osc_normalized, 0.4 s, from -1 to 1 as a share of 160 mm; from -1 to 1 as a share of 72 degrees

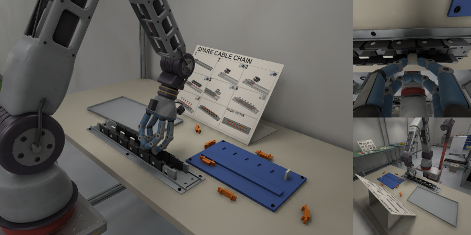R 626 3 906, -42 -1 -91, 1 -100 1, 17, tips 18 -15 147, 18 18 147, -18 8 143, -18 -7 143. Base. Camera 154 -574 1341, 64 64 -42, 71 -70 3

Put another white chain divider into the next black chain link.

[0.000, 0.001, -0.033, 0.005, -0.004, 0.001, 0.96, 0.000, -0.031, 0.009, 0.000, 0.039, 0.016, 0.000, 0.039, 0.015, 0.000, -0.039, 0.015, 0.000, 0.000, 0.000]
